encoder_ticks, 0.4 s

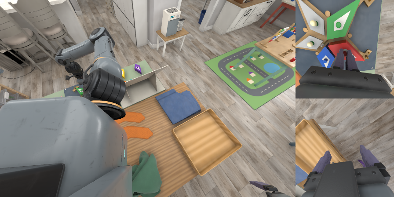R joints 41 -12 9 79 -36 -115 34, 628 -158 221, 14 2 -99, -2 -100 -2, 94. L joints 130 99 69 85 70 -5 89, -298 580 81, 0 0 -100, -3 100 0, 12. Torso joints 548. Base. Head 86 63. Camera 165 63 781, 3 45 -89, 100 -7 0
2513,1907,2147,2946,1640,743,2433,94,3530,3180,2837,3019,2850,1996,3056,12,548,0,0,2048,3025,2764

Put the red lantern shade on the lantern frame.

2513,1906,2147,2946,1640,743,2433,94,3537,3189,2844,3009,2835,1994,3058,0,548,0,0,2048,3025,2764
